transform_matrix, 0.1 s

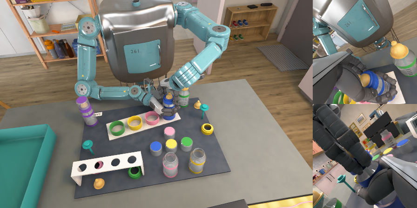R 489 86 68, 19 97 -16, 98 -20 -1, 2, tips 17 29 121, 23 52 121, 5 39 117. L 474 45 130, 0 -1 -100, 90 44 -1, 43, tips 16 -14 124, 21 -73 125, 4 -72 125. Base. Camera 1061 -136 734, -68 14 -72, 25 97 -5
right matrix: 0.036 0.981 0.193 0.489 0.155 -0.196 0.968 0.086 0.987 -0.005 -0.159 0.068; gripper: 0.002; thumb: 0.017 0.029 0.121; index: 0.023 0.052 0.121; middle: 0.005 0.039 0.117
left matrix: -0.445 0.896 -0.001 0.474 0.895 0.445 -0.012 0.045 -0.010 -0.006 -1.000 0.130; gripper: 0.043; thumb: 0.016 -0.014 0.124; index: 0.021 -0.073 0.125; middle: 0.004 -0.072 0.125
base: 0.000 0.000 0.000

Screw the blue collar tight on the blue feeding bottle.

right matrix: 0.030 0.981 0.190 0.488 0.154 -0.193 0.969 0.085 0.988 0.000 -0.157 0.069; gripper: 0.000; thumb: 0.019 0.062 0.108; index: 0.020 0.037 0.115; middle: 0.006 0.031 0.112
left matrix: -0.126 0.992 0.000 0.475 0.992 0.126 0.001 0.046 0.001 0.000 -1.000 0.130; gripper: 0.027; thumb: 0.014 -0.053 0.112; index: 0.020 -0.045 0.116; middle: 0.004 -0.058 0.120
